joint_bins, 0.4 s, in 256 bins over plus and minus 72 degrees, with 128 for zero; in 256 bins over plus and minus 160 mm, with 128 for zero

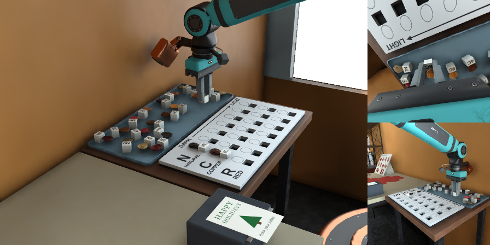R joints 19 3 111 0 66 9, 628 -195 49, 0 0 -100, 46 89 -1, 21. Base. Camera 408 996 589, 21 -86 -46, -98 -22 -3

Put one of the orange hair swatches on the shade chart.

129 114 139 128 130 121 26 128 128 128
